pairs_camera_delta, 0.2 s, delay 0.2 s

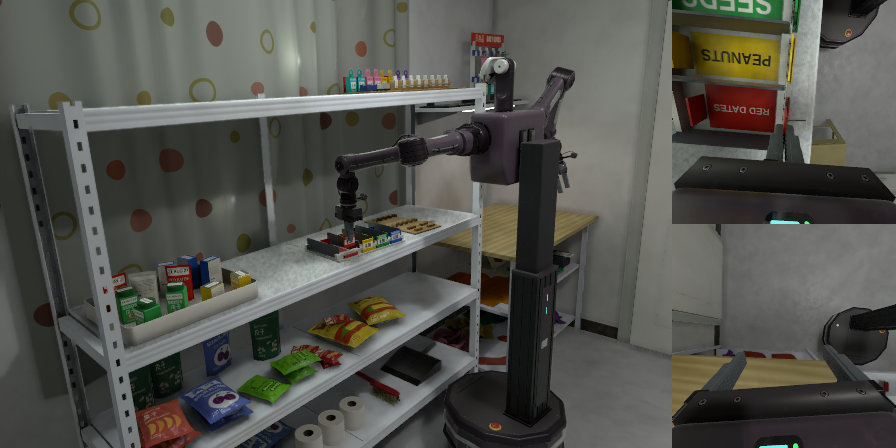R 1112 -176 2441, 30 95 9, -61 27 -74, 110. L 51 51 1933, 3 96 27, 64 18 -75, 3. Base. Camera 633, -5 -97 -26

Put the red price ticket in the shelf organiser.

R: position x=+2 y=+0 z=-1 rotation rx=+0.0 ry=+0.0 rz=+0.1 | L: position x=+1 y=+3 z=-1 rotation rx=-0.5 ry=+0.1 rz=-0.6 grip=-3 | base forward=+0 left=+0 turn_left=+0.0
